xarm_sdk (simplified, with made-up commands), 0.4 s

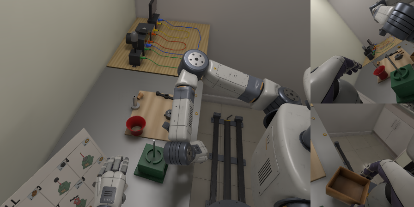R 354 -63 73, 17 -20 -97, -77 -64 0, 50, tips 15 14 124, 24 79 125, 6 79 125, -10 42 56, -22 42 51. L 538 150 204, 10 -57 -82, -15 81 -57, 96, tips 15 12 123, 21 -106 124, 4 -106 125, -13 -107 122, -28 -104 102. Base. Camera 375 408 835, 17 -67 -72, -97 -24 0
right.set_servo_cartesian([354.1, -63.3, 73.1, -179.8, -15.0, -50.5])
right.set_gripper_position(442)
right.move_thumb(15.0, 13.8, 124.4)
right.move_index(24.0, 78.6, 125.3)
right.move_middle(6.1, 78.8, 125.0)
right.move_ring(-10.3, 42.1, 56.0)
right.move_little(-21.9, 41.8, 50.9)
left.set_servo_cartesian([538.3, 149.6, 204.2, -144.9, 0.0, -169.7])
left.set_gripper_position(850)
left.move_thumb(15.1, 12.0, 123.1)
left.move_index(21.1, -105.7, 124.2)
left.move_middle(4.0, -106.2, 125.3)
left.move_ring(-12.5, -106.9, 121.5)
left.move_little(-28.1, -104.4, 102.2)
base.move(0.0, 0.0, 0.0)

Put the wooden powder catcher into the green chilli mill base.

right.set_servo_cartesian([343.7, -41.1, 62.2, -179.8, -15.0, -32.0])
right.set_gripper_position(310)
right.move_thumb(17.3, 45.8, 116.4)
right.move_index(21.8, 61.3, 121.5)
right.move_middle(6.2, 62.2, 120.2)
right.move_ring(-10.1, 41.9, 56.3)
right.move_little(-21.5, 41.8, 50.7)
left.set_servo_cartesian([538.1, 149.6, 204.3, -144.9, 0.1, -169.7])
